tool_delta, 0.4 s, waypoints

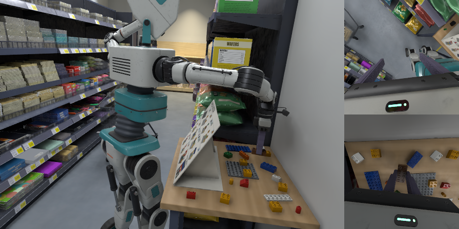R 439 452 992, 0 100 0, -32 0 -95, 31. L -154 111 1494, 0 100 0, 65 0 -76, 128. Base. Camera 520, 2 29 96, 100 -5 0

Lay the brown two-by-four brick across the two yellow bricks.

R477545484499500568470 L500500500 B500500500
